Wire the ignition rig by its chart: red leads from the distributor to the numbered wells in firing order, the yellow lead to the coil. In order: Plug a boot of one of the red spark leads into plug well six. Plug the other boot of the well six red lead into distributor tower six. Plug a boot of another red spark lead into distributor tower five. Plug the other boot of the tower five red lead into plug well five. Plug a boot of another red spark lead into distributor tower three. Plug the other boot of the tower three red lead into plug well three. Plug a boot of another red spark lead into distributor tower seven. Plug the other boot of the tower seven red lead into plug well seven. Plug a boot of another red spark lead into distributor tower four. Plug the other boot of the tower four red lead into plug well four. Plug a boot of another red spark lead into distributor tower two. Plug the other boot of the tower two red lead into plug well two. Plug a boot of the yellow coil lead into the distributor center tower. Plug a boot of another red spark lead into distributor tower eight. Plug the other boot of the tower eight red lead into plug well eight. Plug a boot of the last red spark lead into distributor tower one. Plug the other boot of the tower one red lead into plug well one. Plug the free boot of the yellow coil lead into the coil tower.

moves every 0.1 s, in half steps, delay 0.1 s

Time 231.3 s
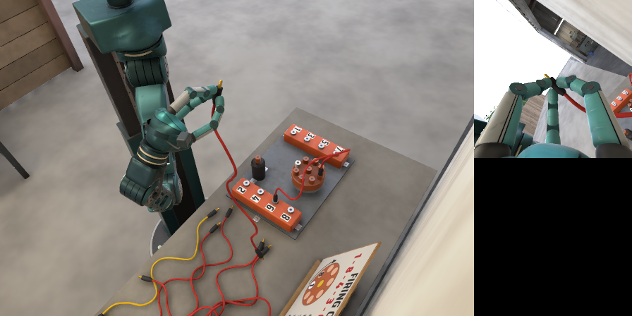C550 R480621396574482565513598512012t500488653i514508652m488507651e435705396

R500458500e500458500
R500458500e500458500
R500460500e500460502
R500458500e500460502
R500460502e500460502
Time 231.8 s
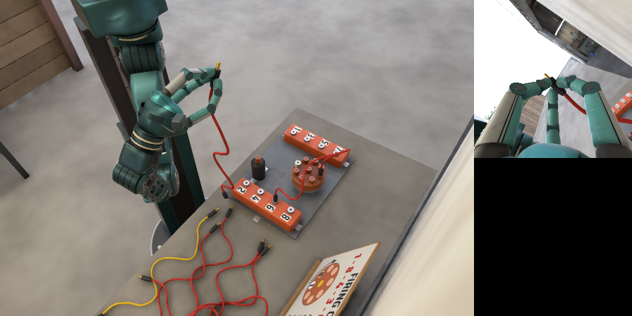C550 R480610396574482565513598512012t500488653i514508652m488507651e436694396

R500468502e499466506
R500484500e499480508
hold
hold
R500498500
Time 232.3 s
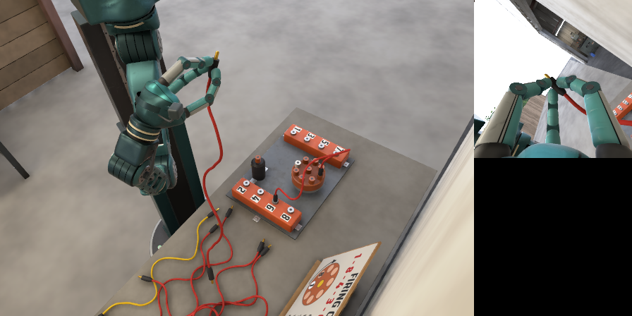C550 R480605396574482565513598512012t500488653i514508652m488507651e435687397

hold
hold
hold
hold
hold
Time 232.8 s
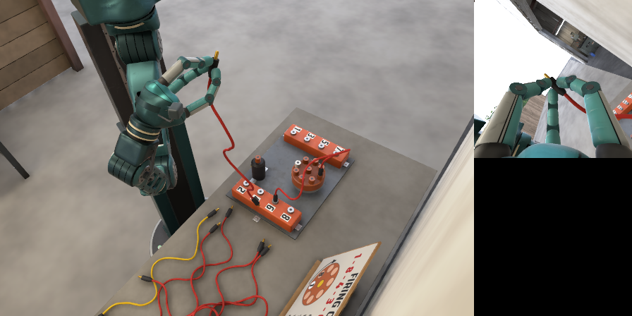C550 R480605396574482565513598512012t500488653i514508652m488507651e435687397

hold
hold
hold
hold
hold
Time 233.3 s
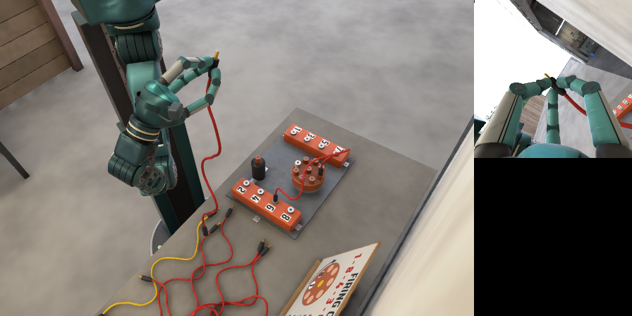C550 R480605396574482565513598512012t500488653i514508652m488507651e435687397

hold
hold
hold
hold
hold
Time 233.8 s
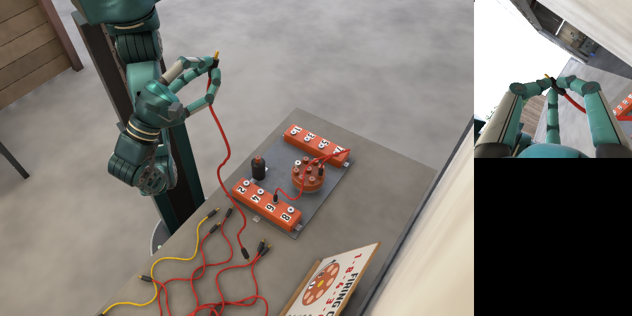C550 R480605396574482565513598512012t500488653i514508652m488507651e435687397

hold
hold
hold
hold
hold
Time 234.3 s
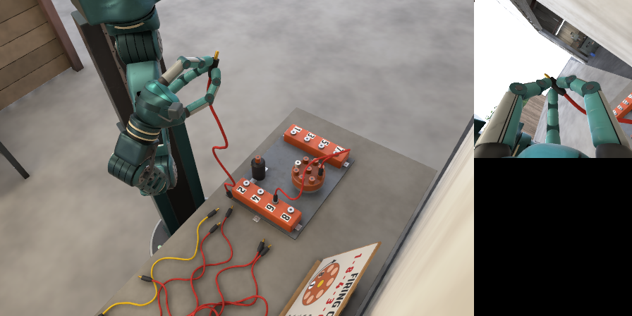C550 R480605396574482565513598512012t500488653i514508652m488507651e435687397

hold
hold
hold
hold
hold
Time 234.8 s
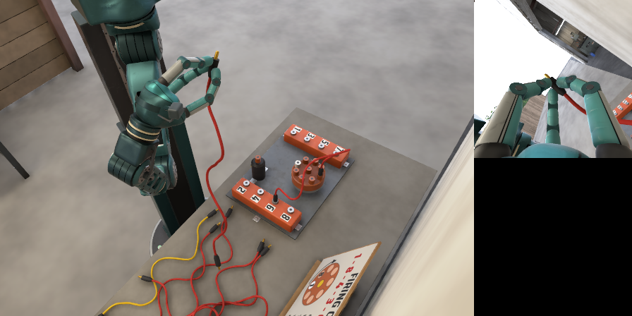C550 R480605396574482565513598512011t500488653i514508652m488507651e435687397

hold
hold
hold
hold
hold
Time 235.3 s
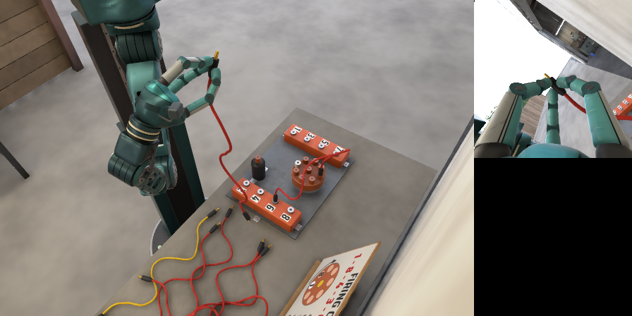C550 R480605396574482565513598512011t500488653i514508652m488507651e435687397

hold
hold
hold
hold
hold
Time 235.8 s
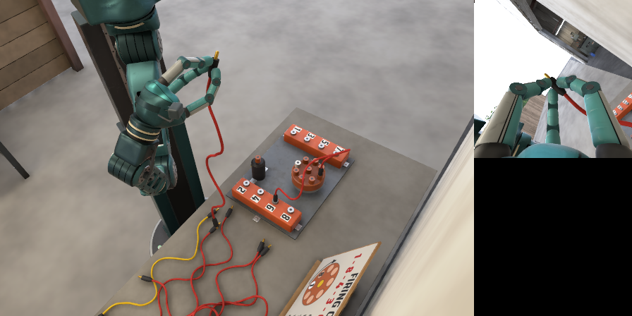C550 R480605396574482565513598512011t500488653i514508652m488507651e435687397

hold
hold
hold
hold
hold
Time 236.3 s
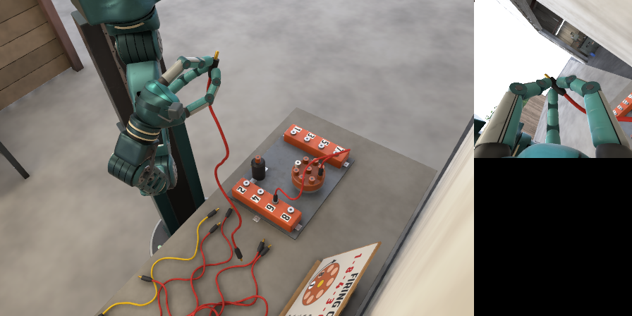C550 R480605396574482565513598512011t500488653i514508652m488507651e435687397

hold
hold
hold
hold
hold
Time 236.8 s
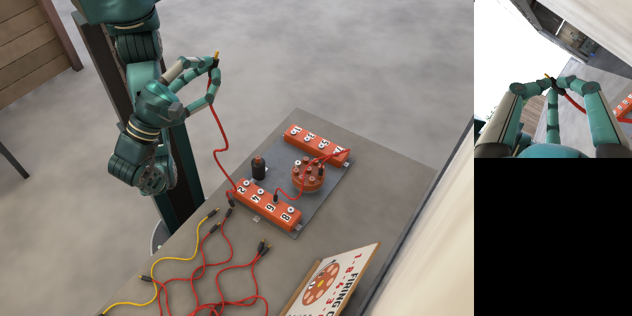C550 R480604396574482565513598512011t500488653i514508652m488507651e435687397

hold
hold
hold
hold
hold
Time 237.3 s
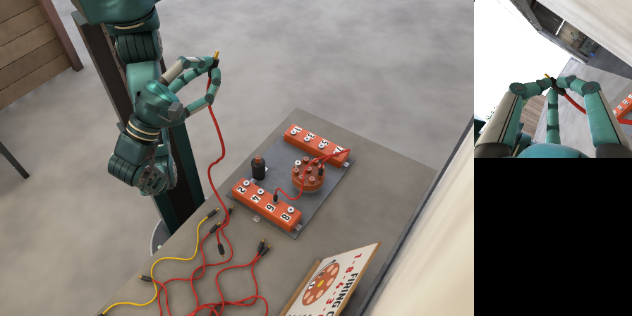C550 R480605396574482565513598512011t500488653i514508652m488507651e435687397

hold
hold
hold
hold
hold
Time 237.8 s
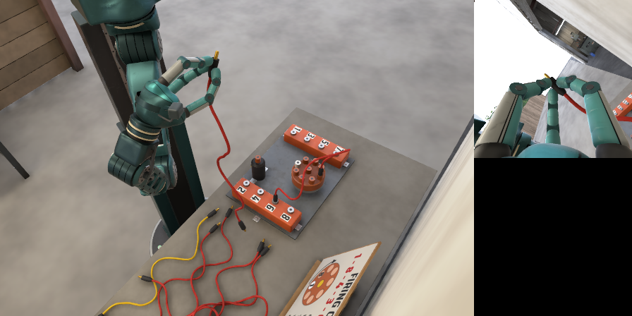C550 R480604396574482565513598512011t500488653i514508652m488507651e435687397

hold
hold
hold
hold
hold
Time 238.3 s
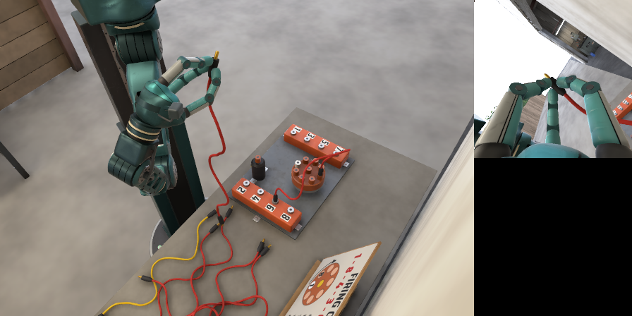C550 R480604396574482565513598512011t500488653i514508652m488507651e435687397

hold
hold
hold
hold
hold
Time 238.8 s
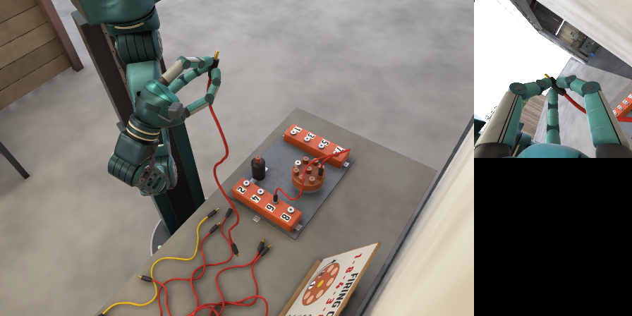C550 R480605396574482565513598512011t500488653i514508652m488507651e435687397

hold
hold
hold
hold
hold
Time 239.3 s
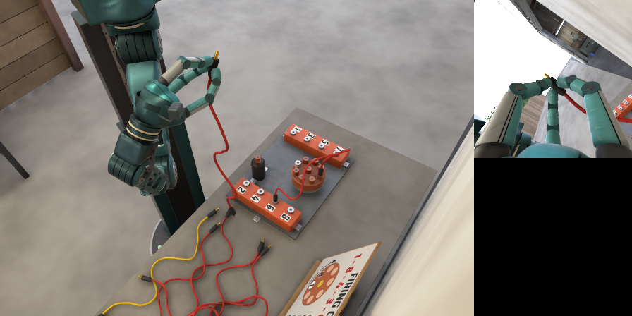C550 R480604396574482565513598512011t500488653i514508652m488507651e435687397

hold
hold
hold
hold
hold
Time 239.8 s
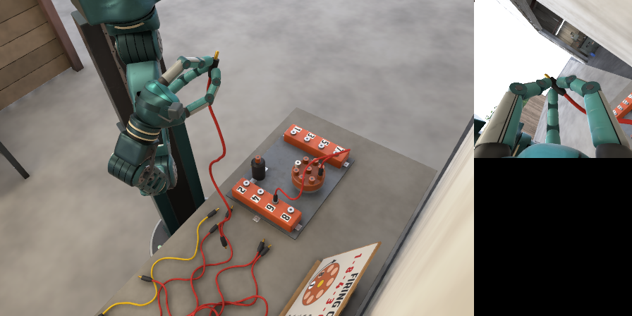C550 R480605396574482565513598512011t500488653i514508652m488507651e435687397

hold
hold
hold
hold
hold
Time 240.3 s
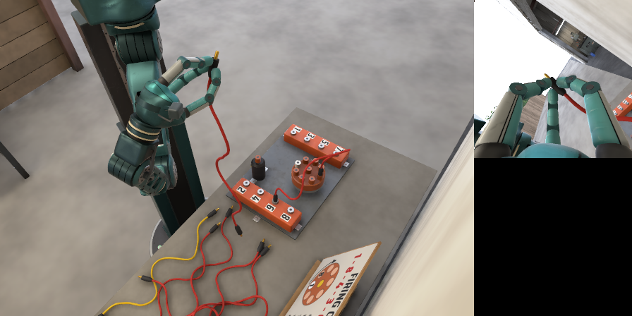C550 R480605396574482565513598512011t500488653i514508652m488507651e435687397

hold
hold
hold
hold
hold
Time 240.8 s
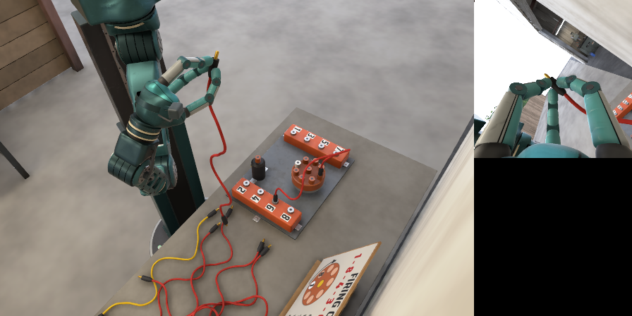C550 R480604396574482565513598512011t500488653i514508652m488507651e435687397

hold
hold
hold
hold
hold
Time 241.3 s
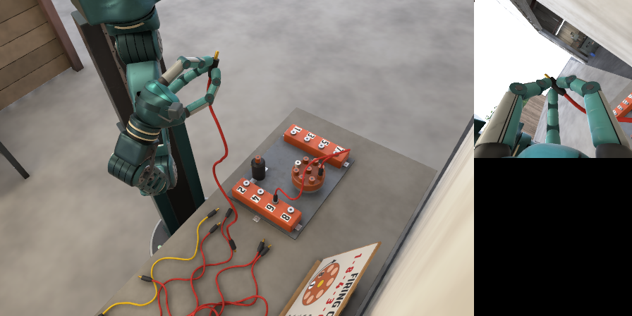C550 R480605396574482565513598512011t500488653i514508652m488507651e435687397

hold
hold
hold
hold
hold
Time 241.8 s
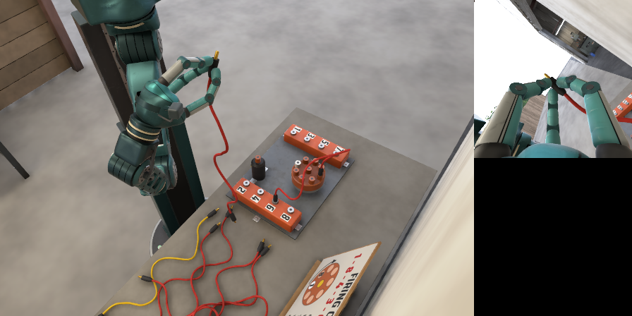C550 R480604396574482565513598512011t500488653i514508652m488507651e435687397

hold
hold
hold
hold
hold
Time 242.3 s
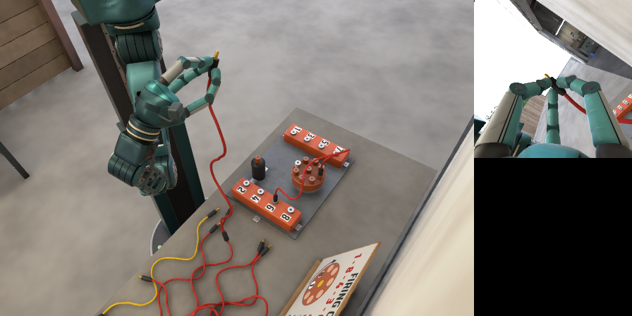C550 R480605396574482565513598512011t500488653i514508652m488507651e435687397

hold
hold
hold
hold
hold
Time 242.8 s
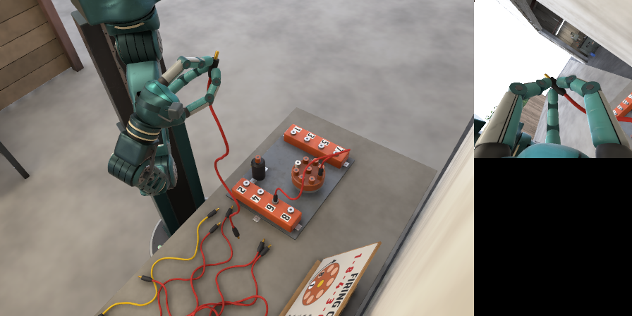C550 R480605396574482565513598512011t500488653i514508652m488507651e435687397

hold
hold
hold
hold
hold
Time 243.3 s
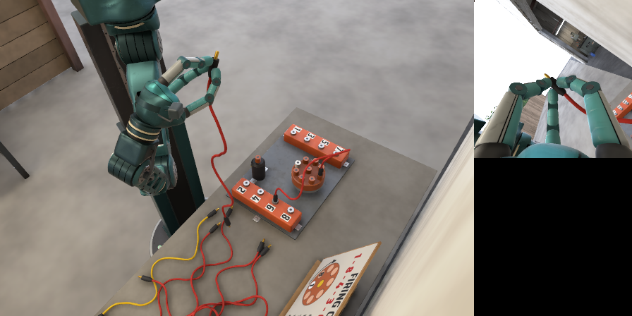C550 R480604396574482565513598512011t500488653i514508652m488507651e435687397

hold
hold
hold
hold
hold
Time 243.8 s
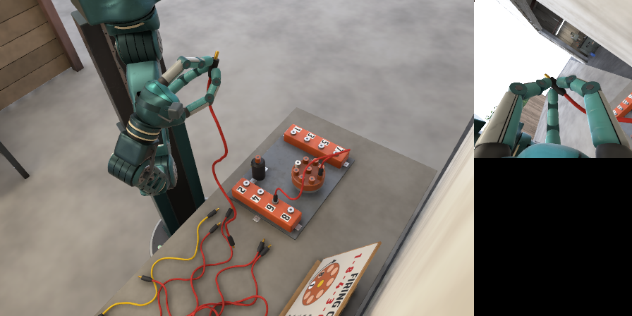C550 R480605396574482565513598512011t500488653i514508652m488507651e435687397

hold
hold
hold
hold
hold
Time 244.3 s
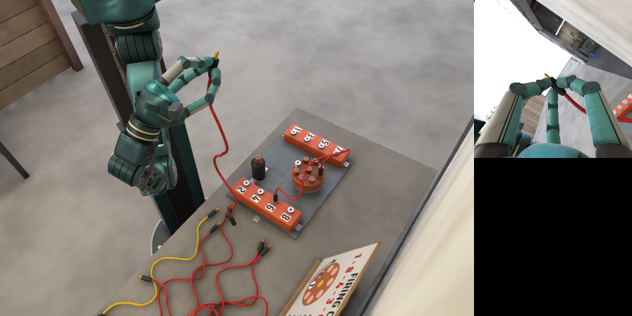C550 R480604396574482565513598512011t500488653i514508652m488507651e435687397

hold
hold
hold
hold
hold
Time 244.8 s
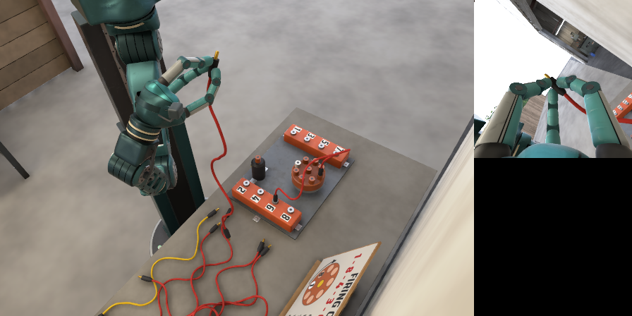C550 R480604396574482565513598512011t500488653i514508652m488507651e435687397

hold
hold
hold
hold
hold
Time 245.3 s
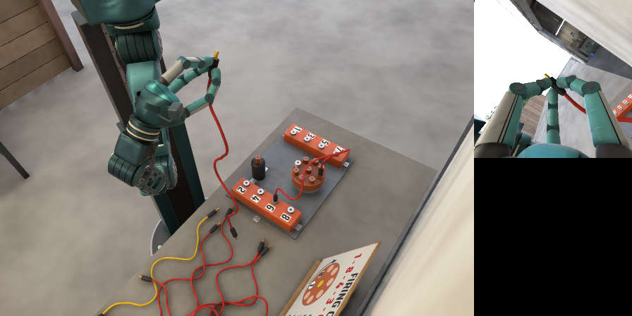C550 R480604396574482565513598512011t500488653i514508652m488507651e435687397

hold
hold
hold
hold
hold
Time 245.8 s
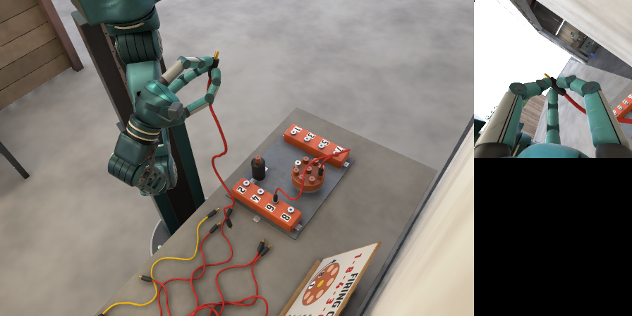C550 R480604396574482565513598512011t500488653i514508652m488507651e435687397

hold
hold
hold
hold
hold
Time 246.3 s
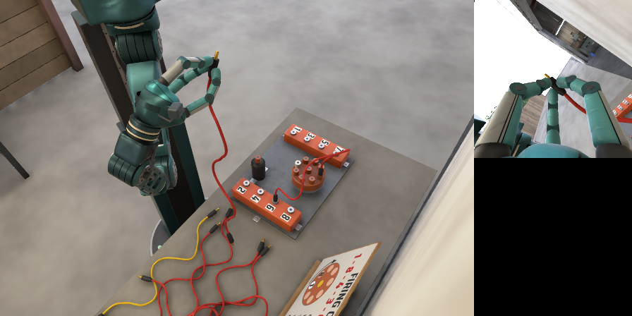C550 R480605396574482565513598512011t500488653i514508652m488507651e435687397

hold
hold
hold
hold
hold
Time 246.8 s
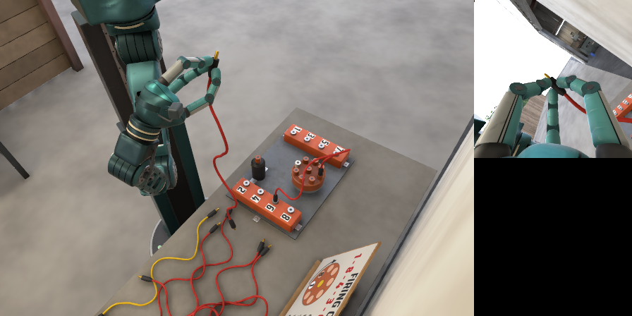C550 R480604396574482565513598512011t500488653i514508652m488507651e435687397

hold
hold
hold
hold
hold
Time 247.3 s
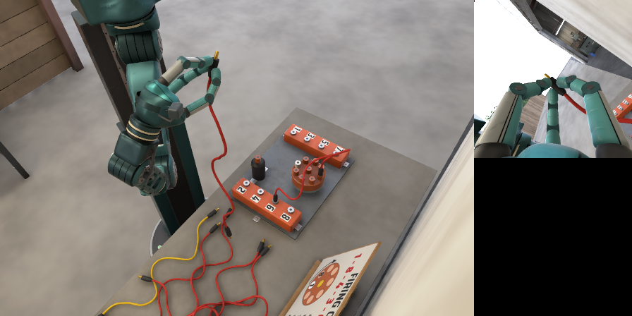C550 R480604396574482565513598512011t500488653i514508652m488507651e435687397

hold
hold
hold
hold
hold
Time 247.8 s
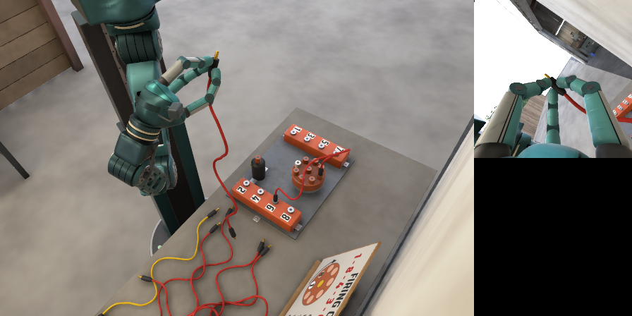C550 R480604396574482565513598512011t500488653i514508652m488507651e435687397

hold
hold
hold
hold
hold
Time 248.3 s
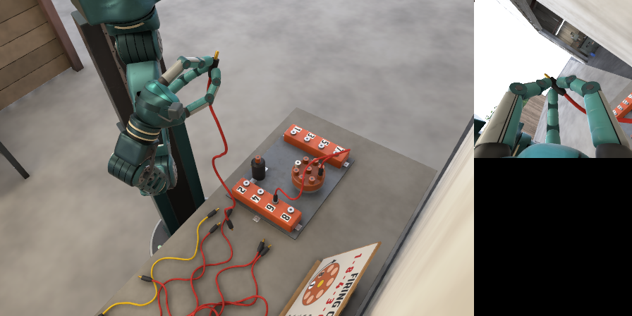C550 R480604396574482565513598512011t500488653i514508652m488507651e435687397

hold
hold
hold
hold
hold
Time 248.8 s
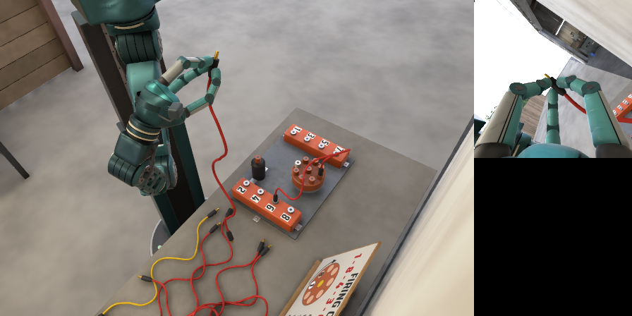C550 R480605396574482565513598512011t500488653i514508652m488507651e435687397

hold
hold
hold
hold
hold
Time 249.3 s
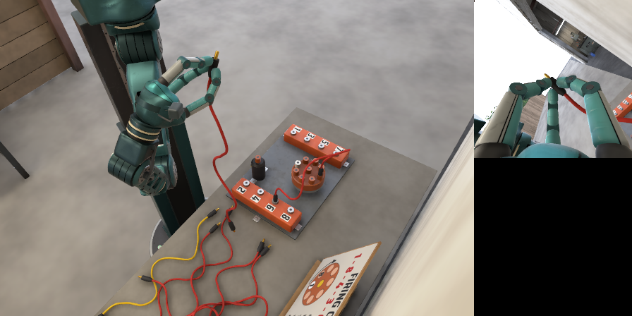C550 R480604396574482565513598512011t500488653i514508652m488507651e435687397

hold
hold
hold
hold
hold
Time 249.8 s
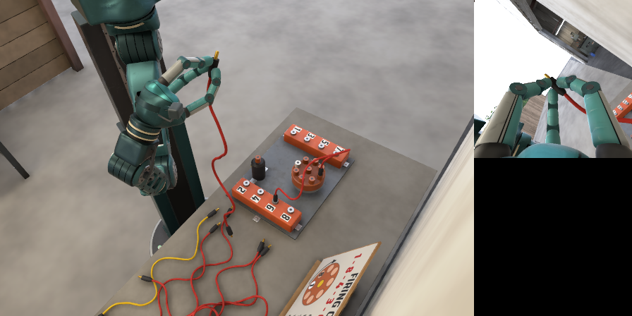C550 R480604396574482565513598512011t500488653i514508652m488507651e435687397

hold
hold
hold
hold
hold
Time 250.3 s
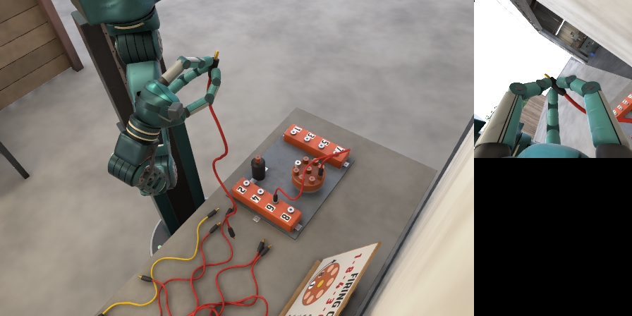C550 R480604396574482565513598512011t500488653i514508652m488507651e435687397

R502512502
R501528504
R501542506
R503550507
R502560509
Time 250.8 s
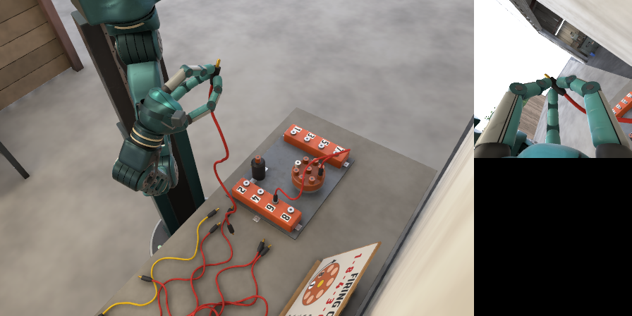C550 R480611397574482565514598512011t500488653i514508652m488507651e435690400

R502564509
R502564509
R504564509
R506564513
R507560520
